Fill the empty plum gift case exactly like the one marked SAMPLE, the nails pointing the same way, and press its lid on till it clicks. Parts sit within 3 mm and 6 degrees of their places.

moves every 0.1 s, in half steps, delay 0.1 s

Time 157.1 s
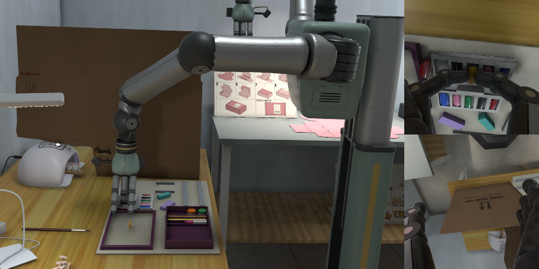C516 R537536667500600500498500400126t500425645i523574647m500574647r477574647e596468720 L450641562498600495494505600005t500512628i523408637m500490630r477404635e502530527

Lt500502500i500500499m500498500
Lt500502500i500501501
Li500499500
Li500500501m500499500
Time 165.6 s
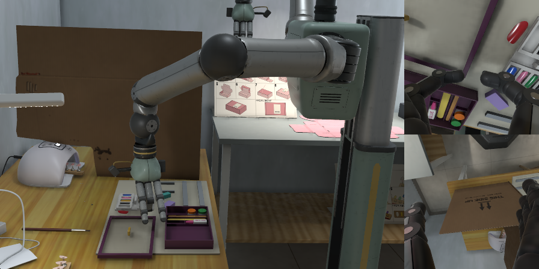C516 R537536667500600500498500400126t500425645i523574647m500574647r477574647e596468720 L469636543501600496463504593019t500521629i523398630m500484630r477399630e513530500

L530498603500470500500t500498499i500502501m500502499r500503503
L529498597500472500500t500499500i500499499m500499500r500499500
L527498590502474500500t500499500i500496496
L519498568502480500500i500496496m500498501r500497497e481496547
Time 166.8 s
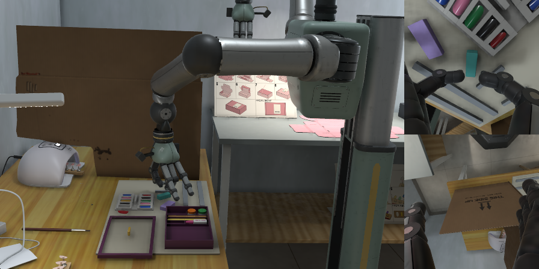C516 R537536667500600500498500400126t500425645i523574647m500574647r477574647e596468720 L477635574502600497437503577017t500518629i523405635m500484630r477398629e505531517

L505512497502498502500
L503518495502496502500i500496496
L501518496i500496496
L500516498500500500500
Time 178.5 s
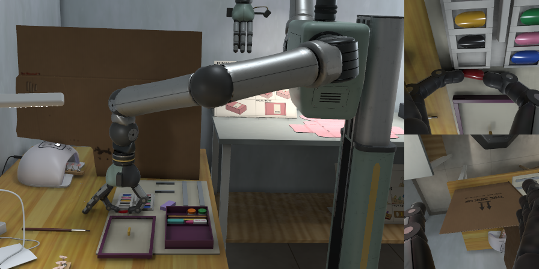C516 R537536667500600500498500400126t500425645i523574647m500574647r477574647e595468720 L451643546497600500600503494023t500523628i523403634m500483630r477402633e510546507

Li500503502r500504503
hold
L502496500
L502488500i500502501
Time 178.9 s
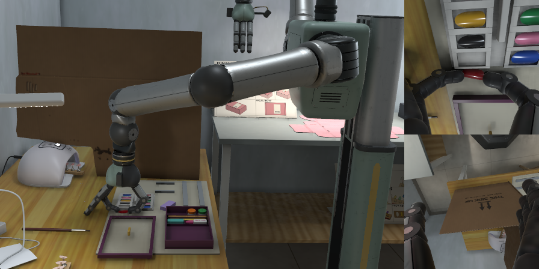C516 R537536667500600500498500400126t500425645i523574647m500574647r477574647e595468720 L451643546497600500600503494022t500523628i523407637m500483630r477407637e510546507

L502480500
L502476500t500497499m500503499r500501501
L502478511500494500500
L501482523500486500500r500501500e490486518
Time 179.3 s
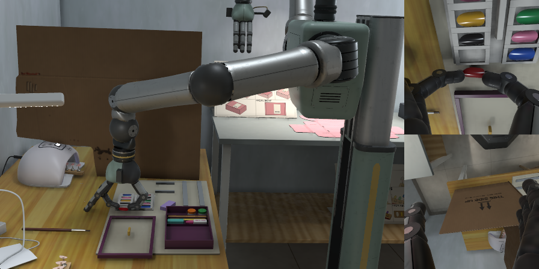C516 R537536667500600500498500400126t500425645i523574647m500574647r477574647e595468720 L451639546496600500600504494021t500522629i523409638m500484630r477407637e510544506

L500486529500484500500r500498498e489480522
L500486527500484502500e490484518
Lr500501501
L503496505
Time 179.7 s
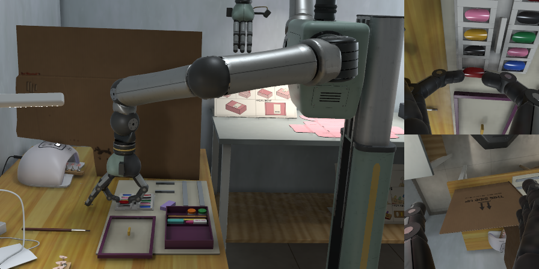C516 R537536667500600500498500400126t500425645i523574647m500574647r477574647e595468720 L450636552496600500600504505021t500522629i523409638m500483630r477406636e508541509

hold
Lr500501500
hold
hold
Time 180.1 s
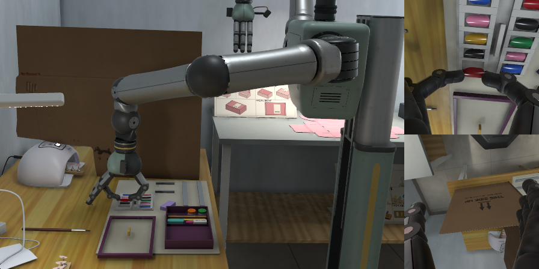C516 R537536667500600500498500400126t500425645i523574647m500574647r477574647e595468720 L450636552496600500600504506021t500522629i523409638m500483630r477409638e508541509

L502506498500498498500r500501500
L501512496
L501516496
L500514498
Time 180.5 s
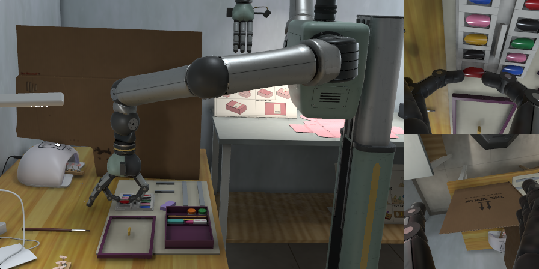C516 R537536667500600500498500400126t500425645i523574647m500574647r477574647e595468720 L450638552497600500600503507021t500522629i523409638m500483630r477410638e508543510

L502510500
L502506500
hold
hold
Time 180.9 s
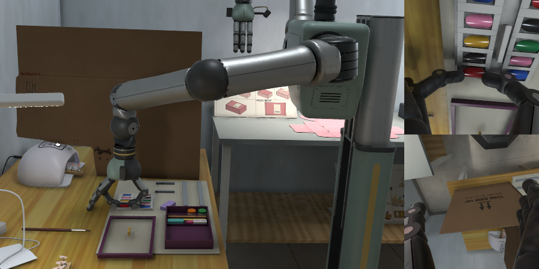C516 R537536667500600500498500400126t500425645i523574647m500574647r477574647e595468720 L450641552497600500600503506021t500522629i523409638m500483630r477410638e508544510

hold
Lt500499500m500502500
Lt500501500m500501500
Lm500499500
hold
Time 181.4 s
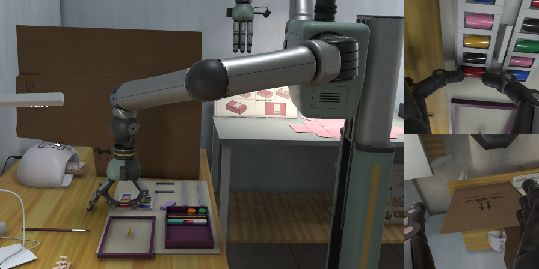C516 R537536667500600500498500400126t500425645i523574647m500574647r477574647e595468720 L450641552497600500600503506021t500522629i523409638m500484631r477410638e508544510

Lt500502500m500498500
Lt500502500m500498500
Lt500504500m500496500
Lt500503500i500496497m500495500r500496498
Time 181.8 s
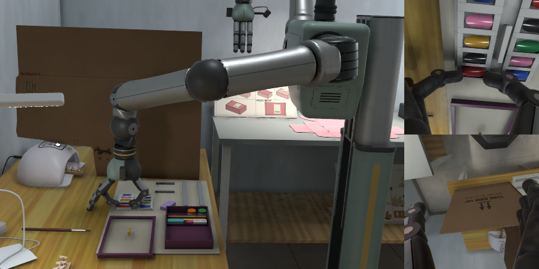C516 R537536667500600500498500400126t500425645i523574647m500574647r477574647e595468720 L450641552497600500600503506025t500524629i523409638m500481631r477410638e508544510

Lt500501500i500492495r500493495
Li500491494r500492494
Li500493494r500492494
Lr500495496
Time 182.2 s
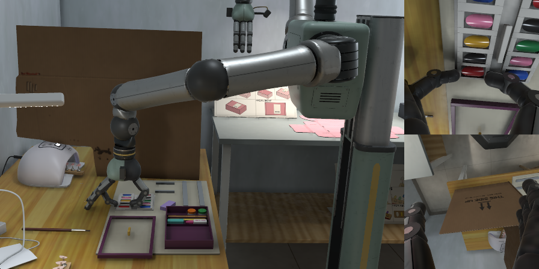C516 R537536667500600500498500400126t500425645i523574647m500574647r477574647e595468720 L450641552497600500600503506030t500525629i523400632m500477631r477402633e508544510

Li500497497r500496497
hold
Li500496496
Li500496496r500499499
hold
L502494500i500496496
L502484498t500499500
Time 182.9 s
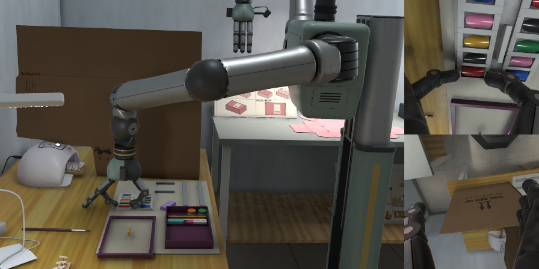C516 R537536667500600500498500400126t500425645i523574647m500574647r477574647e595468720 L450641552497600500600503506030t500525629i523401633m500477631r477398629e508543510

L505474503502500502500t500496500m500504499
L511468515501500504500t500495500m500505499
L520472529499500506500m500505500
L529486544498500508500t500497500m500505500
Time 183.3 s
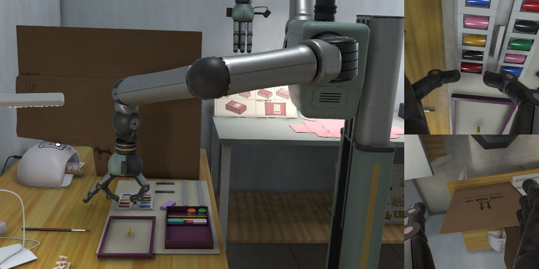C516 R537536667500600500498500400126t500425645i523574647m500574647r477574647e595468720 L452635554494600501600506506024t500522629i523402633m500480630r477398629e508541508

L529498544500500508500t500497500m500505500
L523502534501500506500t500497500m500504500
L516500520t500497500
L508500508500500502500t500496500
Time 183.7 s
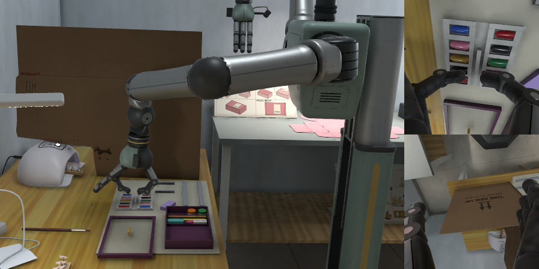C516 R537536667500600500498500400126t500425645i523574647m500574647r477574647e595468720 L457635562489599500599511507016t500519629i523402633m500485630r477398629e508542508

Lt500499499i500497497m500503499r500502502
Lt500499500i500496496m500500501r500500501
Lm500501500
Lt500499500m500499500
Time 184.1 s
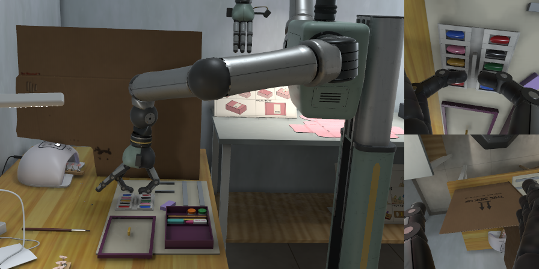C516 R537536667500600500498500400126t500425645i523574647m500574647r477574647e595468720 L457635563489599500599511507013t500517629i523402633m500487631r477397629e508542508

Lm500499500
L502506500r500498498
L502516500t500499500
L502520498
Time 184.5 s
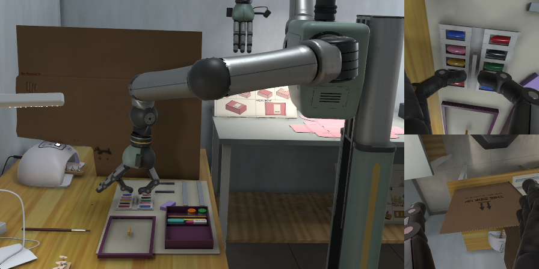C516 R537536667500600500498500400126t500425645i523574647m500574647r477574647e595468720 L457636563489599500599511507013t500517629i523402633m500486631r477399631e508543509

L500518498500502500500
L500514500
L502510500
hold
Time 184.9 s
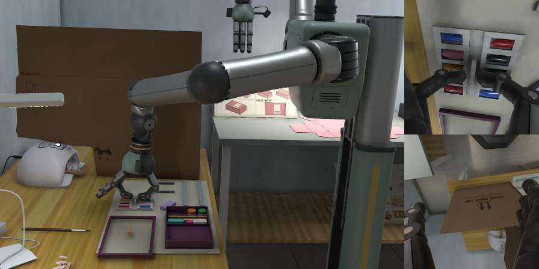C516 R537536667500600500498500400126t500425645i523574647m500574647r477574647e595468720 L457640563489599500599511506012t500516629i523402633m500486631r477399631e508545509

hold
Lt500499500m500502500r500498498
Lt500495500m500505500
hold
Lm500505500
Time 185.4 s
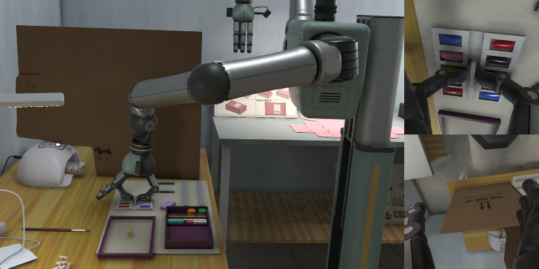C516 R537536667500600500498500400126t500425645i523574647m500574647r477574647e595468720 L457640563489599500599511506008t500514629i523402633m500489631r477399631e508545509

Lt500496500m500505500
Lt500501500m500505500
Lt500499499i500496496m500503498r500498498
Lt500497497i500498499m500506495r500501501
Lt500494496i500502502m500509493r500505504
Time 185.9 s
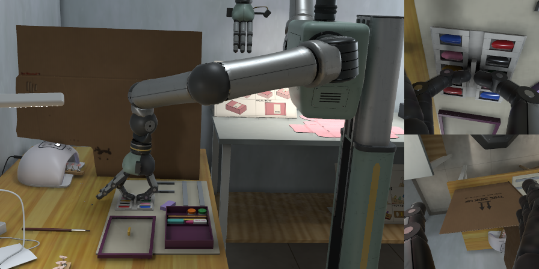C516 R537536667500600500498500400126t500425645i523574647m500574647r477574647e595468720 L457640563489599500599511506002t500512629i523402634m500492631r477400631e508545509

Li500505504r500507506
Lt500494497i500507505m500509495r500507506
Li500506504r500507505
Li500504503
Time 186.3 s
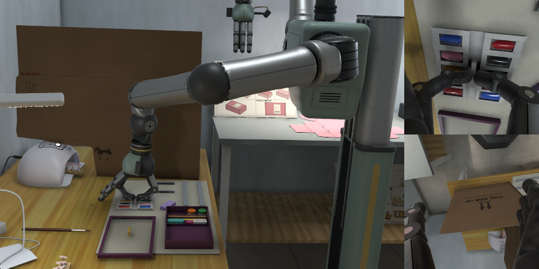C516 R537536667500600500498500400126t500425645i523574647m500574647r477574647e595468720 L457641563489599500599511506001t500511628i523408638m500493630r477406637e508545509

Li500506503
L500490498e498490502
L503480497e498484498
L512466484t500493496i500505503
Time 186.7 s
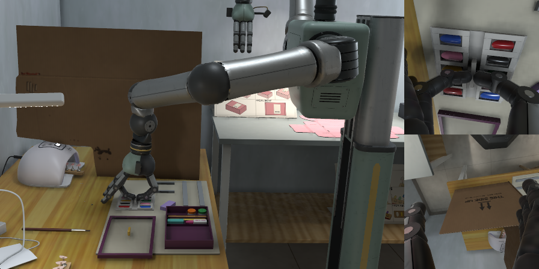C516 R537536667500600500498500400126t500425645i523574647m500574647r477574647e595468720 L457639563489599500599511506001t500511629i523414641m500493630r477414642e508543509

L526460469i500507503r500497498
L540470450
L554488432
L561498420
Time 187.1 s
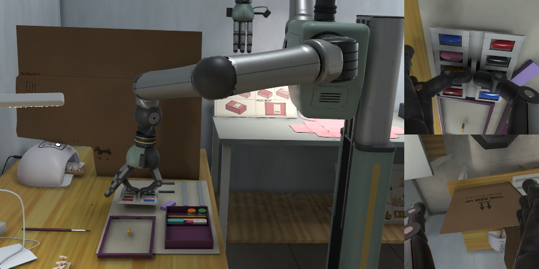C516 R537536667500600499498499400126t500425645i523574647m500574647r477574647e595468720 L463633555489599500599511506000t500511629i523421644m500493630r477414642e515541496

L564500418
L566498417e564492424
L567498415e573488424
L567498415
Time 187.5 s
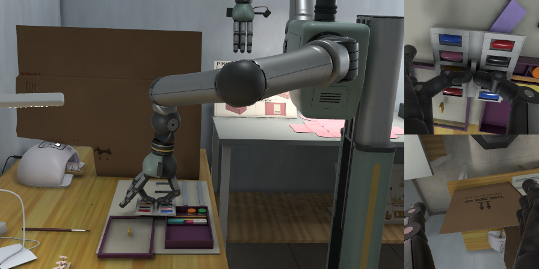C516 R537536667500600500498500400126t500425645i523574647m500574647r477574647e595468720 L477633537488599500599512506000t500511629i523422644m500493630r477414642e530539479

L566500419
L563500420
L557498429
L545498445
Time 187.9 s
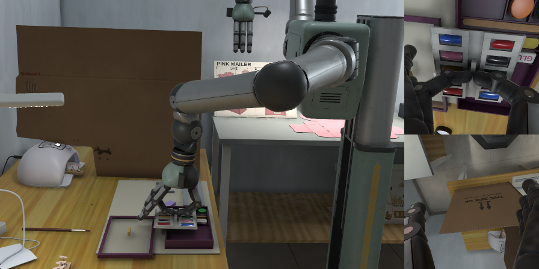C516 R537536667500600500498500400126t500425645i523574647m500574647r477574647e595468720 L491633519488599500599512506000t500511629i523422644m500493630r477414642e548539467

L531498462
L514498483
L505498495
hold
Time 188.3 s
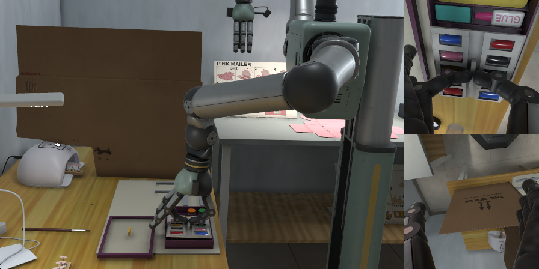C516 R537536667500600500498500400126t500425645i523574647m500574647r477574647e595468720 L497633512489599500599511506000t500511629i523422644m500493630r477413642e554538464

hold
L501508504501502496500
L499518506501502494500
L499522504
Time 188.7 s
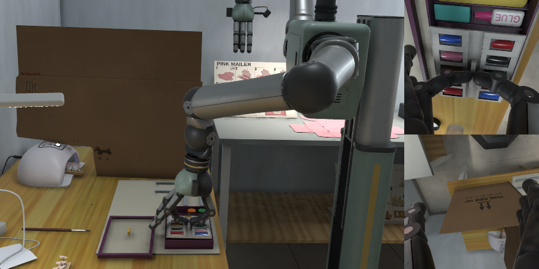C516 R537536667500600500498500400126t500425645i523574647m500574647r477574647e595468720 L497635512491600500599509505000t500511629i523422644m500493630r477413642e553539465

L500522502
L502516500
L502508500
hold
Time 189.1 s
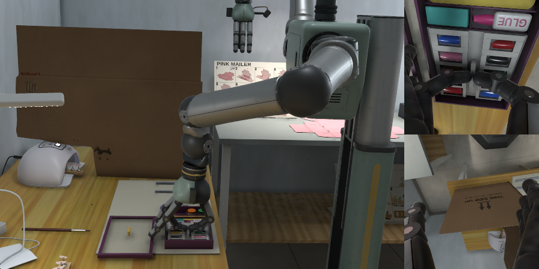C516 R537536667500600500498500400126t500425645i523574647m500574647r477574647e595468720 L496639513491600500600509505001t500511628i523422644m500493630r477413642e552540465

hold
hold
Lt500497499m500505498r500499499
Lt500500501m500501500r500499500
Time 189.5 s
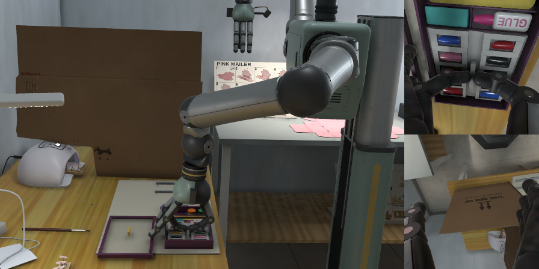C516 R537536667500600500498500400126t500425645i523574647m500574647r477574647e595468720 L496639513491600500600509505001t500511628i523422644m500492630r477413642e552540465

Lt500501500m500499500
Lt500501500r500499499
Lt500502500m500499500
Li500498499m500498500
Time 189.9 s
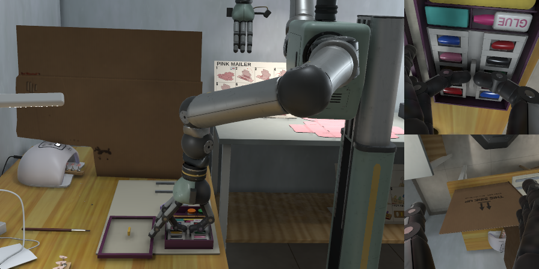C516 R537536667500600500498500400126t500425645i523574647m500574647r477574647e595468720 L496639513491600501599509505003t500512628i523422644m500491630r477414642e552540465

Lt500504501m500496500r500501501
Lt500505501
Li500498499m500498500r500501501
Lt500505501r500499499
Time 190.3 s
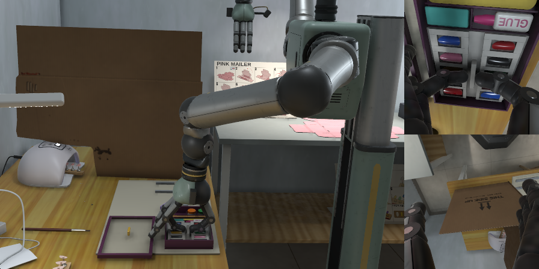C516 R537536667500600500498500400126t500425645i523574647m500574647r477574647e595468720 L496639513491600501599509505009t500514627i523421644m500488630r477414642e552540465

L502496500t500504502r500498499
L502490500
L502480500
L502474500t500499500i500491496m500499500r500493495
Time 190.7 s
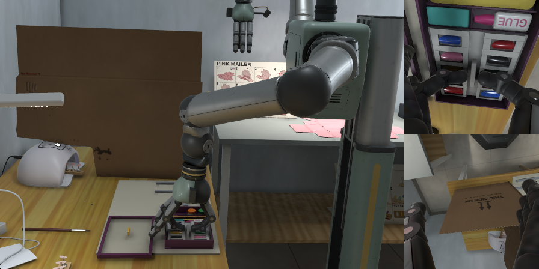C516 R537536667500600500498500400126t500425645i523574647m500574647r477574647e595468720 L496637513491600501600509505012t500518629i523420643m500488630r477414642e552540465

L504478501t500498500i500488493r500491493
L502488500i500484490r500487490
Lt500498500i500487491r500487490
hold
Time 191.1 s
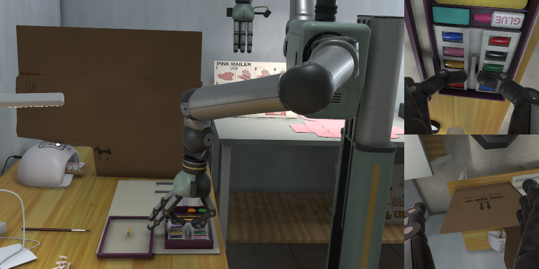C516 R537536667500600500498500400126t500425645i523574647m500574647r477574647e595468720 L496635513491600500600509505011t500516629i523404634m500487630r477406636e553539465

Li500494495r500494495
L504502501503500503500r500496496
L504508501509500506500r500496496
L504512501511498507500i500498499r500496496
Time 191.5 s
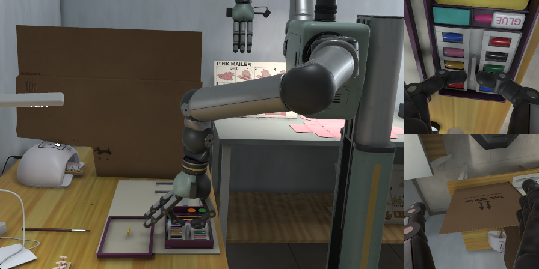C516 R537536667500600500498500400126t500425645i523574647m500574647r477574647e595468720 L496636513489599503599510505011t500515629i523399630m500487630r477402633e555539464

L504514501r500498498
L502510500
L500506502
Lr500498498
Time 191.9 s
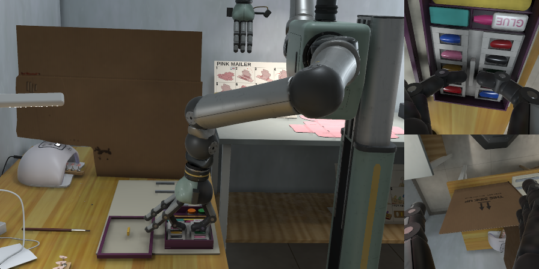C516 R537536667500600500498500400126t500425645i523574647m500574647r477574647e595468720 L496638513488599506599512506011t500515629i523397629m500487630r477404634e557540463

L502500500r500497497
Lt500499500m500501500r500493494
Lt500495500m500504500
hold
Lm500504500
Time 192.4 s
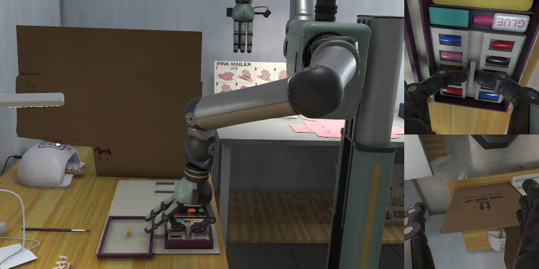C516 R537536667500600500498500400126t500425645i523574647m500574647r477574647e595468720 L497638513488599506599512506007t500513629i523397629m500488630r477400631e557540463

Lt500496500m500504500
Lt500501500m500504500r500499499
Lt500500499m500501500
Lt500499498i500503502m500503497r500501501
Lt500496497i500506505m500506496r500504503
Li500506505m500507496r500507506
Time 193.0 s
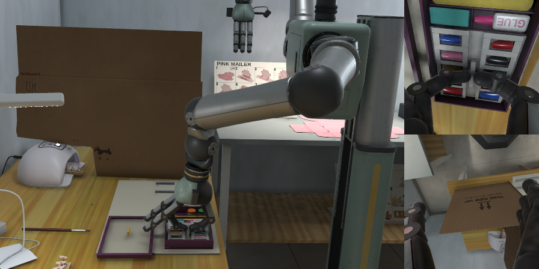C516 R537536667500600500498500400126t500425645i523574647m500574647r477574647e595468720 L496638513488599506599512506002t500511628i523399631m500492630r477399631e557540463

Lt500497499i500506505m500503499
L502498498i500506505r500506504
L503498497i500507505r500502501
L503500497496500499500i500504503m500504499
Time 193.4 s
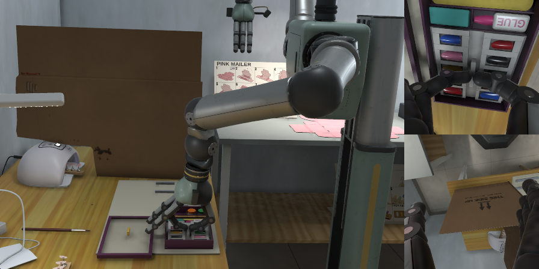C516 R537536667500600500498500400126t500425645i523574647m500574647r477574647e595468720 L497638512488599506599512506001t500511628i523406636m500492630r477407637e557540463

L502504500492500500500i500501501m500504498r500503502e482496506
L499504504492500500500t500497498i500502501m500506497r500506504
L501504504492500500500t500496498i500502501r500507504
Lm500507496r500506504
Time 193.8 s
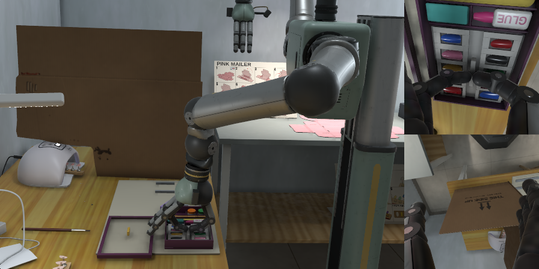C516 R537536667500600500498500400126t500425645i523574647m500574647r477574647e595468720 L497639512488599501599512506001t500510628i523410639m500492630r477410639e554539465

Lt500495498i500505503r500506503
Li500506503r500506503
hold
Li500505503r500505502
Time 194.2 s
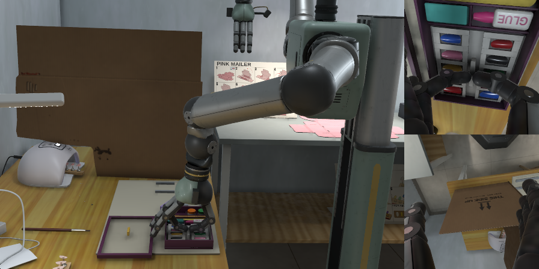C516 R537536667500600500498500400126t500425645i523574647m500574647r477574647e595468720 L497639512488599500599512506001t500510628i523415642m500492630r477418643e553539465

L502500502i500505503
Lt500497499i500504502m500506498r500502501
L502498502t500499499i500500499m500502499r500499500
Lt500501500i500497498m500499500r500497499
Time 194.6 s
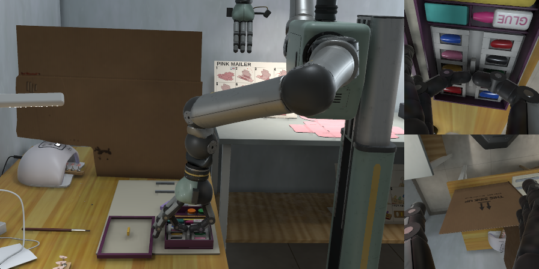C516 R537536667500600500498500400126t500425645i523574647m500574647r477574647e595468720 L497639512488599500599512506001t500510628i523420645m500492630r477421644e553539465

Lr500498499
Lt500502500
Lm500498500
Lt500504500i500495497m500496500r500495497
Lt500504500i500488493m500495500r500488493
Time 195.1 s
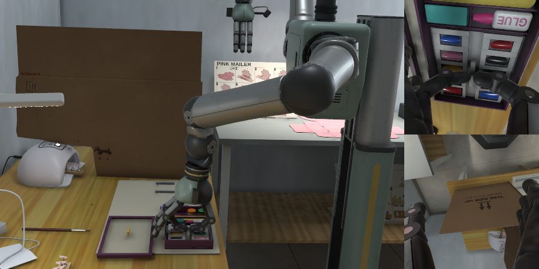C516 R537536667500600500498500400126t500425645i523574647m500574647r477574647e595468720 L497639512488599500599512506004t500512628i523417643m500491630r477419643e553539465

Li500485490m500496501r500484490
Li500487491r500485490
Lt500501501i500491493
Lr500494495
